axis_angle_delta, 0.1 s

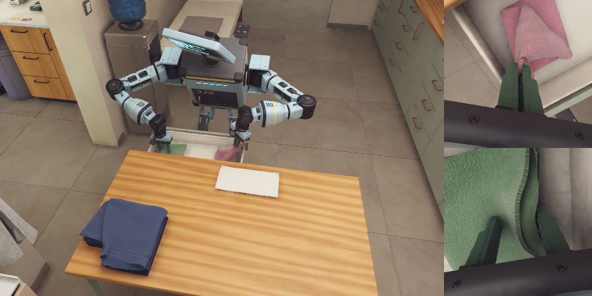R 391 -243 708, 0 7 -100, 0 -100 -7, 43. L 409 175 837, 1 -20 -98, -64 -75 14, 3. Base. Camera 1671 326 2033, -71 -13 -69, -17 98 0

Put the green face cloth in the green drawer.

right position: 0.0 -0.2 0.0; rotation: -0.99 0.14 0.00 0.7; gripper: 5.2
left position: 0.0 0.0 0.0; rotation: -0.31 0.09 -0.95 0.2; gripper: 0.0
base: 0.0 0.0 0.0
